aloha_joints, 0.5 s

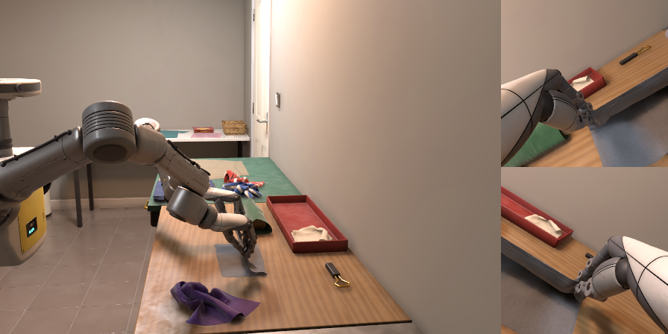R joints 114 50 -118 102 -140 39 -68, 720 -106 70, 32 16 -93, 94 6 33, 0, tips 17 44 135, 24 53 135, 9 54 137, -12 51 131. L joints 90 58 -102 115 21 -53 110, 715 102 71, 32 -16 -93, -94 8 -34, 0, tips 18 -46 134, 27 -53 135, 8 -52 136, -11 -52 132. Torso joints 556. Base. Camera 577 -1319 571, 13 97 -21, 99 -13 1
[1.566, 1.013, -1.783, 2.015, 0.360, -0.917, 1.928, 0.00, 0.018, -0.046, 0.134, 0.027, -0.053, 0.135, 0.008, -0.052, 0.136, -0.011, -0.052, 0.132, 1.985, 0.864, -2.054, 1.781, -2.439, 0.688, -1.195, 0.00, 0.017, 0.044, 0.135, 0.024, 0.053, 0.135, 0.009, 0.054, 0.137, -0.012, 0.051, 0.131, 0.556, 0.000, 0.000, 0.000]

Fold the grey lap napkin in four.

[1.442, 1.021, -1.780, 2.094, 0.056, -1.046, 2.053, 0.00, 0.022, -0.077, 0.119, 0.020, -0.035, 0.127, 0.006, -0.042, 0.130, -0.011, -0.052, 0.131, 1.855, 0.903, -1.952, 1.985, -2.769, 0.958, -1.010, 0.00, 0.021, 0.077, 0.119, 0.021, 0.036, 0.127, 0.006, 0.041, 0.130, -0.012, 0.052, 0.131, 0.557, 0.000, 0.000, 0.000]
